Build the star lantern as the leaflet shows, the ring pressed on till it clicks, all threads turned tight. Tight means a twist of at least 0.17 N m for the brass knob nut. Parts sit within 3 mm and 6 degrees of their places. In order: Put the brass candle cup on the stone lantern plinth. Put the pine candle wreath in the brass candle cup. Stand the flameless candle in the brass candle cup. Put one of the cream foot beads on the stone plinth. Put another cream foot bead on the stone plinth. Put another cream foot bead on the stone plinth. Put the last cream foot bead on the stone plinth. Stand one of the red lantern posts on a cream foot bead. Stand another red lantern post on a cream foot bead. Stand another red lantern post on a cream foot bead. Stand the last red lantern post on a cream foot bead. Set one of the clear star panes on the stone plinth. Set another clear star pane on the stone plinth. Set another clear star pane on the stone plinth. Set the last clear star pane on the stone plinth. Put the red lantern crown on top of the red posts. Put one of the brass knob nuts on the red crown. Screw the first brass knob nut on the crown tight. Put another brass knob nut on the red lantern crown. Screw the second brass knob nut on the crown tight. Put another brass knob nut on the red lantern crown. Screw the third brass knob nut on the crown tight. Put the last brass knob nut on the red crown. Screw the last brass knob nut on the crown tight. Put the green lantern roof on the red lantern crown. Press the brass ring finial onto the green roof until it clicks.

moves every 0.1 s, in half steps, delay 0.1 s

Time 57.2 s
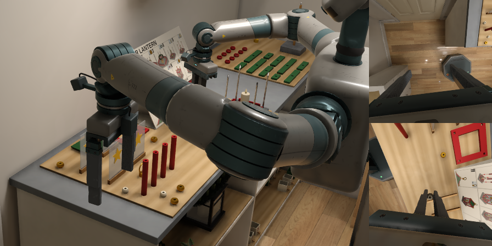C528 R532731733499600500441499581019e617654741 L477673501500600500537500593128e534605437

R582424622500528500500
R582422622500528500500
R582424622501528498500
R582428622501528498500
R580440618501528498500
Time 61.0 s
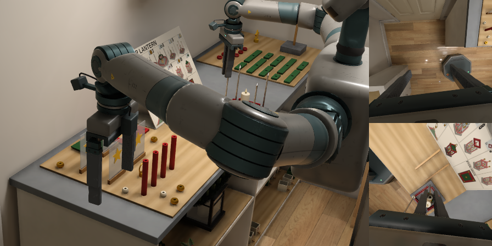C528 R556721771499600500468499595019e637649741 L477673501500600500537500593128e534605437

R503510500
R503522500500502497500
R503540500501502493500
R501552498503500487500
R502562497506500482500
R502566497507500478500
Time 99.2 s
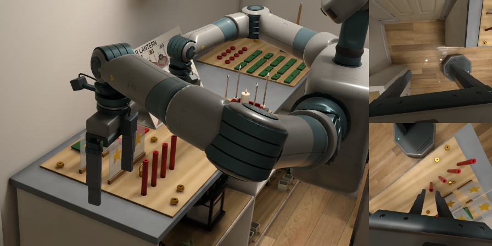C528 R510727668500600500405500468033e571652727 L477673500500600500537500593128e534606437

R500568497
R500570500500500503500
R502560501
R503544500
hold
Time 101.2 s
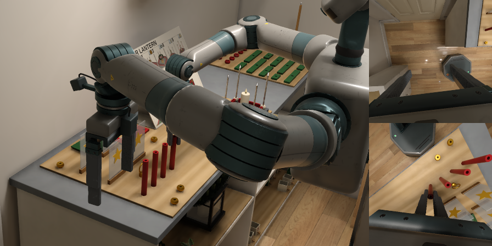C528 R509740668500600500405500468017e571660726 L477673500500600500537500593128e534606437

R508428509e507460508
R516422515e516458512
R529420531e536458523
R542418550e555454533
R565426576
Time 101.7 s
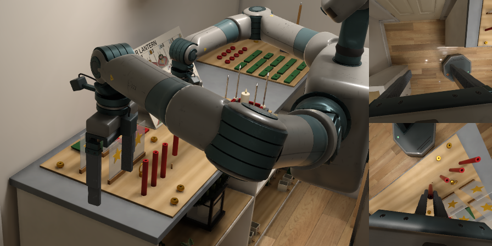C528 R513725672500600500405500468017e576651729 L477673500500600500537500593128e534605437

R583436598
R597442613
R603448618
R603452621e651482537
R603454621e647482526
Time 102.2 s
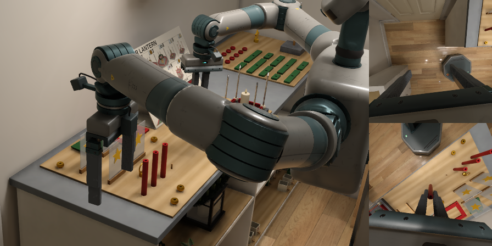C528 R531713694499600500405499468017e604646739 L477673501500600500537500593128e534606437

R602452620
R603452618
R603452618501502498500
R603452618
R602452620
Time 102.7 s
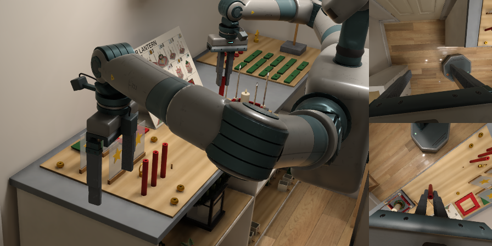C528 R552704719500600500405500468017e634644741 L477673501500600500537500593128e534606437

R602452620
R602452620
R603452618
R603452618
R598456615
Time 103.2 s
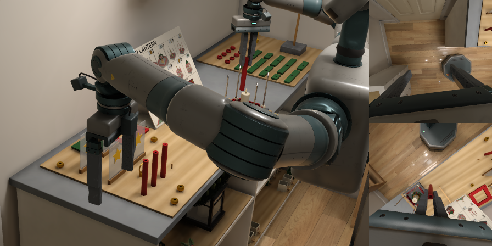C528 R573694744500600499405500468017e656646737 L477673501500600500537500593128e534606437

R583474595
R563494572
R536510541
R516514518
R505516504
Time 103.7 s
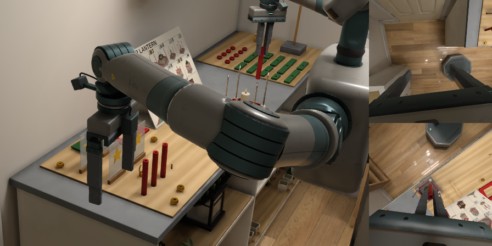C528 R585693758500600500405500468017e664647735 L477673501500600500537500593128e534605437

R501514498
R501510498
hold
hold
hold
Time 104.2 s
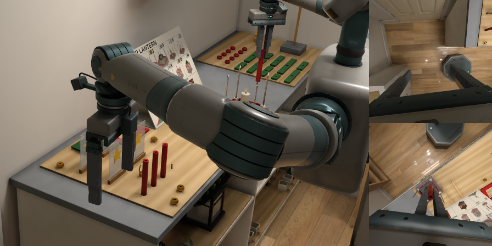C528 R585695759500600500405500469017e664647734 L477673501500600500537500593128e534605437

hold
hold
R501498496
hold
R501496496
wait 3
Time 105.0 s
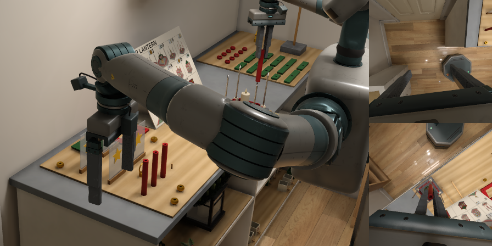C528 R585695758500600500405500469017e664647735 L477673501500600500537500593128e534605437

R501498498
hold
hold
R501500498
R501502498
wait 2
R502504497
R502508497
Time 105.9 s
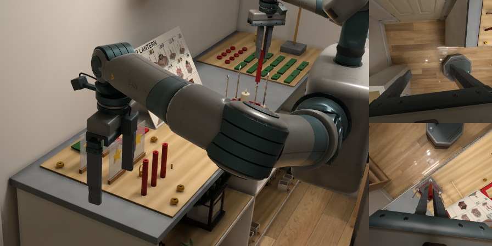C528 R585695758500600500405500469017e664647735 L477673501500600500537500593128e534605437

R502510497
R501510498
hold
hold
hold
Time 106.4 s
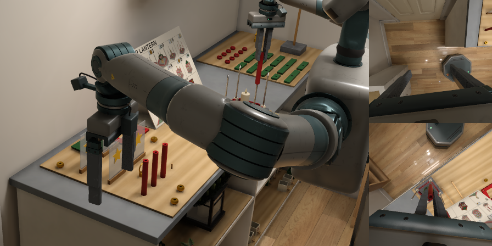C528 R585697758500600500405500469017e665647734 L477673501500600500537500593128e534605437

hold
R501522498
R501546498
R503572500
R503580500
R504586498499500502500
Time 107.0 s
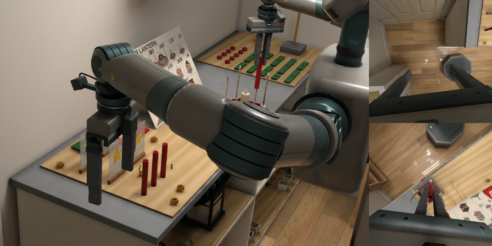C528 R585705758501600500405501469017e666648734 L477673501500600500537500593128e534605437

R501586498
R501588498
R501584498
R501576498
R501564498
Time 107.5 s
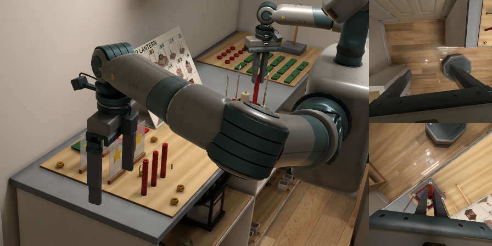C528 R585724758500600499405500469017e666649734 L477673501500600500537500593128e534605437

R501546498
R501530498
R501514498
hold
hold
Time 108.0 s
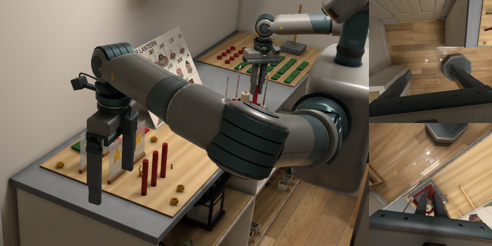C528 R585732758500600500405500469017e665649734 L477673501500600500537500593128e534605437

hold
R501500498500500500510
R501500498500500500509
hold
hold
R501480498
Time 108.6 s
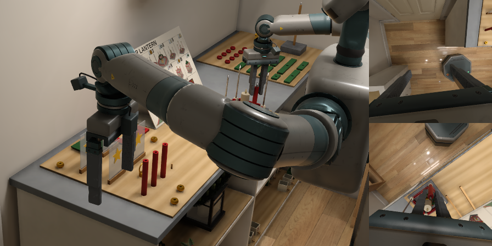C528 R585732758500600500405500469026e665649734 L477673501500600500537500593128e534605437

R501450498
R496410492500502500500
R488378480500504500500
R466380453500508500500
R439412419500512500500
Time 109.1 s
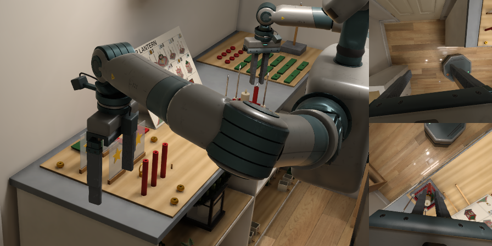C528 R583715756499600500404499471026e665648734 L477673501500600500537500593128e534605437

R416458389498518499507
R403494374498520499500
R398514367498522499500
R399520366500522500500e385506527
R399522366500522500500e375506524
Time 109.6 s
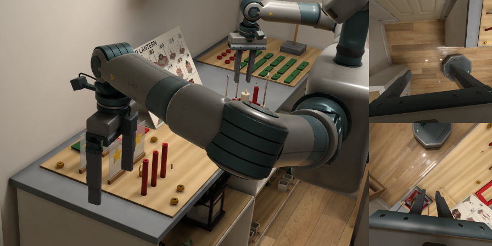C528 R563712731500600500401500484033e648649739 L477673501500600500537500593128e534605437

R399522366499522502500e367504518
R398522367499522502500
R398522367499522502500
R398522367499522502500
R398524367499522502500
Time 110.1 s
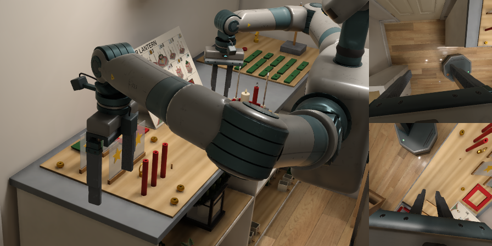C528 R542717704500600500400500500033e618651741 L477673501500600500537500593128e534605437

R398524367500522500500e334516472
R399522366500522500500e330512459
R398522367500522500500
R398522367499522502500
R401522370499522502500
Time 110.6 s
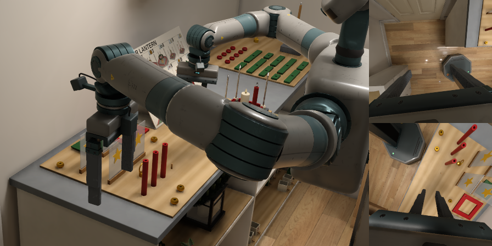C528 R520722677501600501401501516033e584654733 L477673501500600500537500593128e534606437

R405522375499520502500
R418518391499518502500
R437514415499514502500e411510438
R459508445
R480502474500504503500
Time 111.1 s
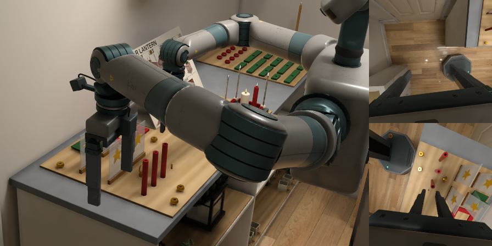C528 R503726656501600500404501527033e560657719 L477673500500600500537500593128e534606437

hold
hold
R504500501
hold
hold
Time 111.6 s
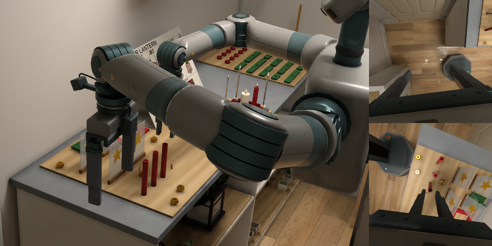C528 R503726654500600500404500528033e559657718 L477673500500600500537500593128e534606437

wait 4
R503498502
R504498505
hold
hold
hold
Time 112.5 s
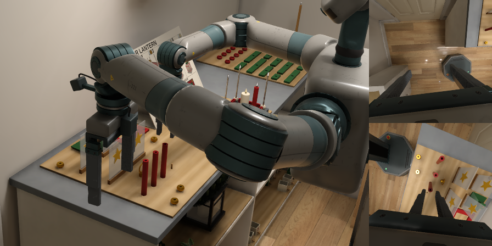C528 R503726655500600500404500528033e560657718 L477673500500600500537500593128e534606437

hold
R503522500
R503548500498502499500
R503568500
R502570501
R503558500
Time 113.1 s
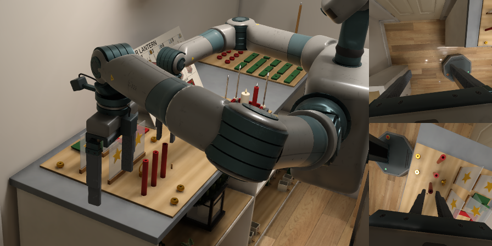C528 R503734655501600500404501529033e560663718 L477673500500600500537500593128e534606437

R504542501
R503524500
hold
hold
hold
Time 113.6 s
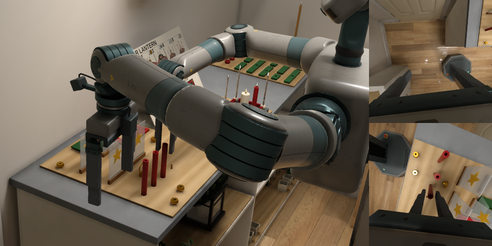C528 R503741655501600500404501529033e560666717 L477673500500600500537500593128e534606437

R503498502500500500480
hold
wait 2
R503498500500500500496
hold
hold
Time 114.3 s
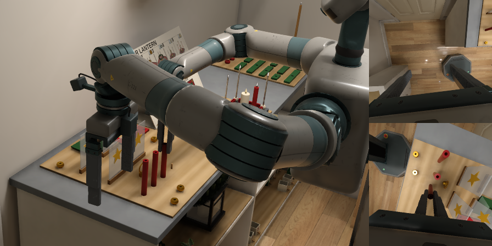C528 R503741655501600500404501529017e560666717 L477673500500600500537500593128e534606437

hold
R502474501
R503448502
R505424504
R507416508
R511416516500504500500e509448515
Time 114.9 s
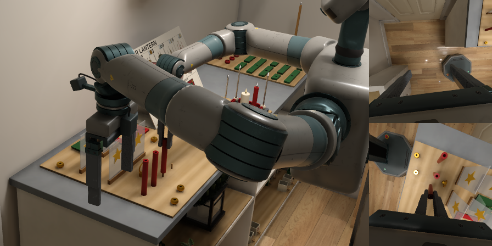C528 R503732655500600500404500529017e560661718 L477673500500600500537500593128e534606437

R515418529500506500500
R530422559500514500500
R544426590500520500500
R557436618500528500500
R567448636501532498500
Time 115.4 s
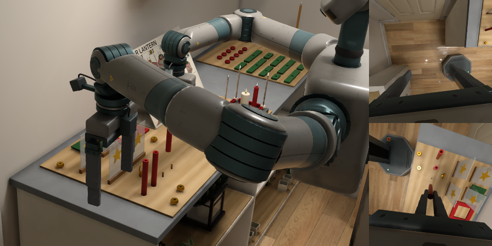C528 R508717665500600500407500536017e571651727 L477673500500600500537500593128e534606437

R572456645501534498500
R573460648501536498500
R573460648501536498500e627478545
R573460648503536500500
R573460648503536500500
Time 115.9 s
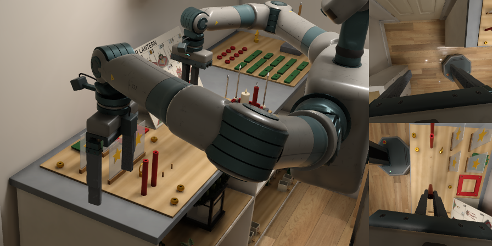C528 R522708695501600500419501558017e598647738 L477673501500600500537500593128e534606437

R573462648501534498500
R573460648501534498500
R573460648502536497500
R571460646504536498500
R571460646504536498500
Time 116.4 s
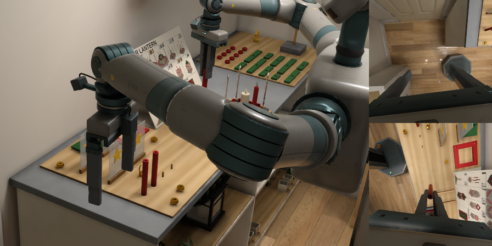C528 R536700726501600500436501577017e620646741 L477673501500600500537500593128e534606437

R571460646503534500500e566488500
R573460648501534498500e554484499
R572460645501536498500e541490499
R570464641501534498500e532492497
R559480619503530500500
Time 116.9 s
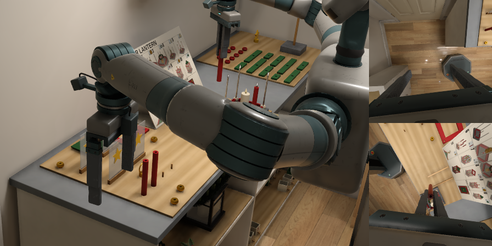C528 R551692756502600500457501590017e631643741 L477673501500600500537500593128e534605437

R547496592503522500500
R528510555504514498500
R513516525
R504518508
R500514500
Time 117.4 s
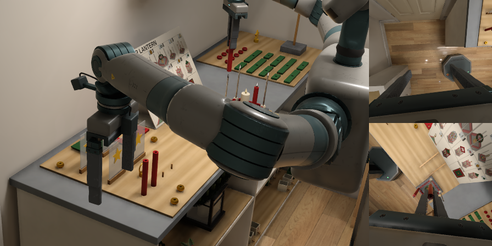C528 R558693772503600500469501595017e634644741 L477673501500600500537500593128e534606437

R501510498
hold
hold
hold
hold
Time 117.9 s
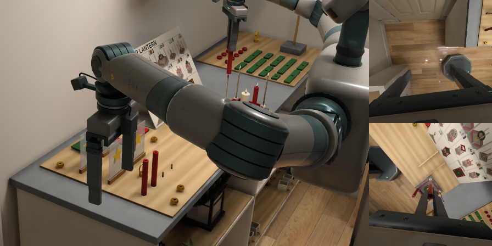C528 R558695772503600501469500595017e634644741 L477673501500600500537500593128e534606437

hold
hold
R501496496
R499496494
hold
R501498496
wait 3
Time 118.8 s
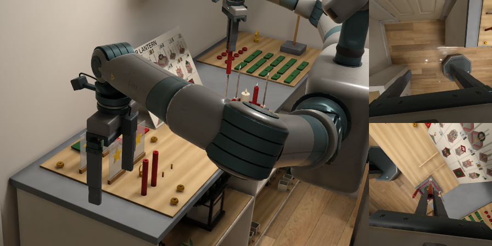C528 R558695771503600501469500595017e634644741 L477673501500600500537500593128e534606437

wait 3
R503498500
R504500501
hold
R503500500
R501504498
R501508498
R501510498
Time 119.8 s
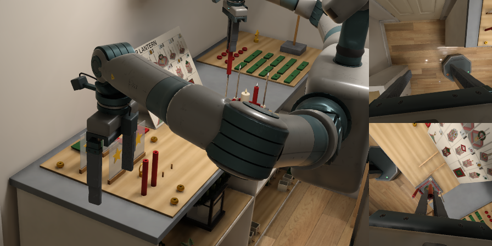C528 R558695771503600501469500595017e634644741 L477673501500600500537500593128e534606437

R501510498
hold
hold
hold
hold
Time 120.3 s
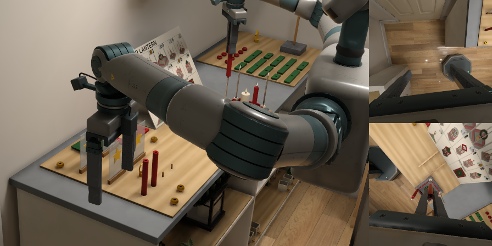C528 R558697771503600501469500595017e634645741 L477673501500600500537500593128e534606437

R501522498
R501546498
R501570498
R501580498
R501586498
R502588497
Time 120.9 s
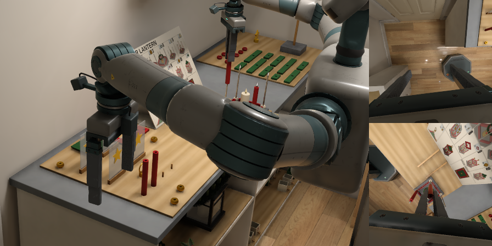C528 R558708771504600501469500595016e635648741 L477673501500600500537500593128e534606437

R502588497
R502586497
R501576498
R501564498
R501546498
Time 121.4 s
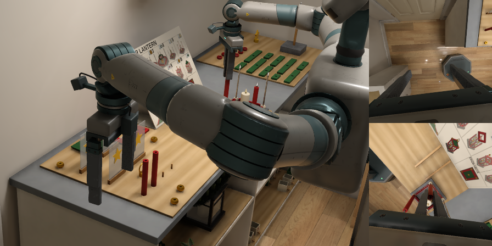C528 R558726771503600501469500595016e635652741 L477673501500600500537500593128e534606437

R501530498
R501516498
hold
hold
hold
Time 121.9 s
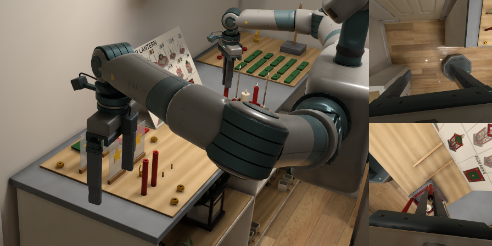C528 R558732771503600501469500595016e635653741 L477673501500600500537500593128e534606437

R501498498499500502510
R501496498499500502509
hold
hold
R502492497
R501468498
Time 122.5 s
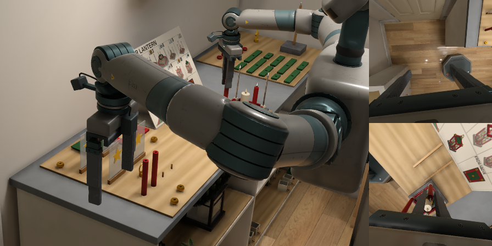C528 R558732771503600500469501595025e635653741 L477673501500600500537500593128e534606437

R501434496500498500500
R495394486500492500500e499472502
R487374467500480500500e495468504
R468392430500454500500e486474502
R452432392500430500508e473486502
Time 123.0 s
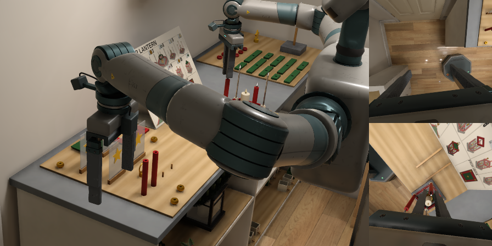C528 R557715769502600500463500593025e636649741 L477673501500600500537500593128e534605437

R439474364500412500500e459496504
R432500353500404500500e448502505
R430516349500402500500e438506502
R431520348497402500500e425504502
R431522348497402500500
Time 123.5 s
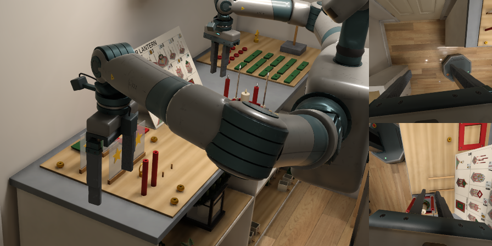C528 R543711741502600503416500553033e626648742 L477673501500600500537500593128e534605437

R431520348497400500500
R431522348497400500500
R431522348497400500500
R431522348497402500500e382508479
R430520349497402500500
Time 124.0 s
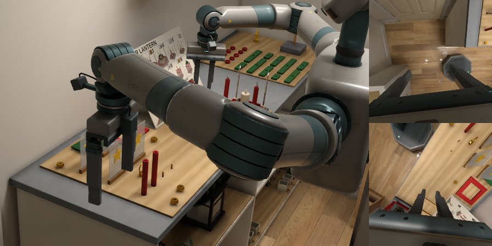C528 R528716710501600502401501485033e605651739 L477673501500600500537500593128e534606437

R431520350497402500500
R433518349497402500500
R433520349497402500500
R433520349497402500500
R431522350497402500500e367510427
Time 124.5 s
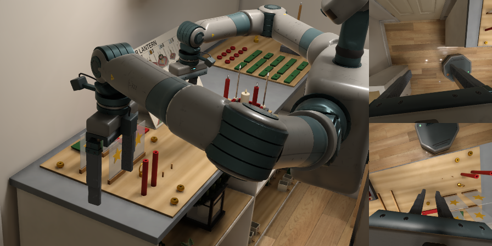C528 R514721679500600501435501424033e577653730 L477673501500600500537500593128e534606437

R433522352498402499500e367512414
R435520356500406500500e375510410
R440518365499412502500e389510411
R452514392499428502500e412512421
R465508422499446502500e440506443
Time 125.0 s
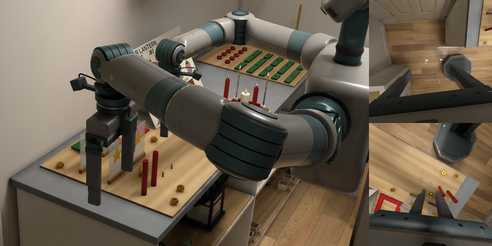C528 R500725649501600501497501400033e552655712 L477673500500600500537500593128e534606437

R483504456
R495502481499486502500
hold
hold
hold
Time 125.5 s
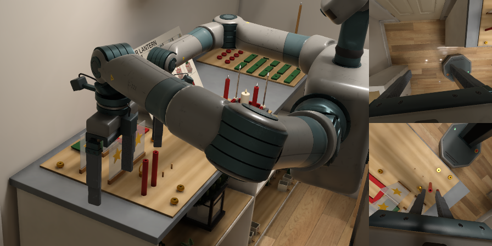C528 R496726641500600500516500401033e548655708 L477673501500600500537500593128e534606437

hold
hold
hold
hold
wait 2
R504500505
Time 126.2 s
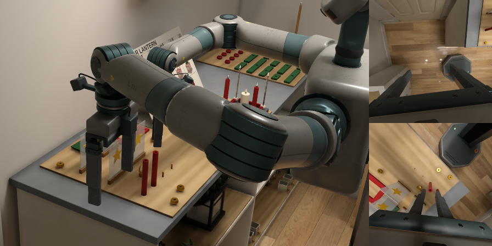C528 R496726641500600500515500401033e548655708 L477673500500600500537500593128e534606437

hold
hold
hold
hold
R502522501
R502546501
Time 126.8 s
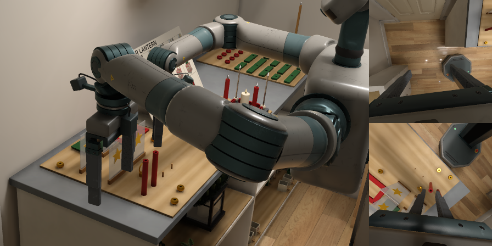C528 R496726641500600500515500401033e549656708 L477673500500600500537500593128e534606437

R503568502498500499500
R503570502
R503560502
R503542500
R503522500
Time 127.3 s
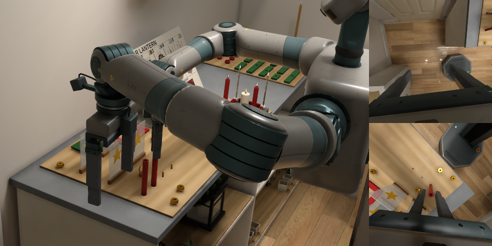C528 R496739642501600500515499401033e549664708 L477673500500600500537500593128e534606437

hold
hold
hold
R503498502500500500480
hold
hold
